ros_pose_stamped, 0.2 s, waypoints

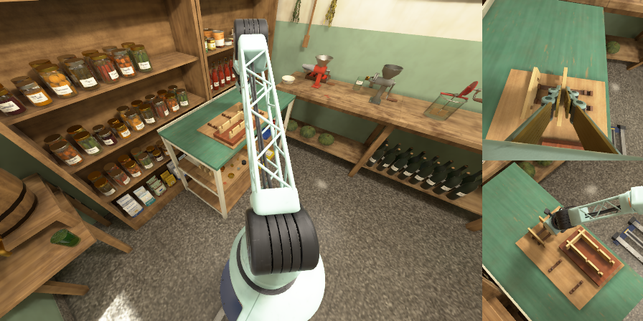R 695 -918 97, 0 -47 -88, -100 0 0, 9. Camera 26 147 768, 40 -54 -74, -81 -59 0
pose: {position: {x: 0.6952, y: -0.9181, z: 0.0975}, orientation: {x: 0.684, y: -0.687, z: 0.174, w: 0.172}}
gripper: {position: 0.0087}

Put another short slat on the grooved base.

pose: {position: {x: 0.6865, y: -0.8698, z: 0.1714}, orientation: {x: 0.717, y: -0.656, z: 0.173, w: 0.160}}
gripper: {position: 0.0000}
